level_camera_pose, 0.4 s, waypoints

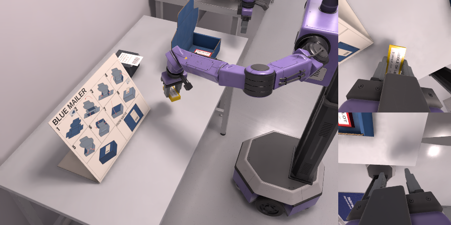R 384 940 1532, 0 100 0, 17 0 98, 55. L 7 957 1056, -9 98 19, 90 0 43, 41. Base. Camera 1060, 0 72 70, 100 0 0
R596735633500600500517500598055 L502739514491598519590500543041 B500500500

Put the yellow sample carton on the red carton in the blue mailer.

L519721544488598516578499563035
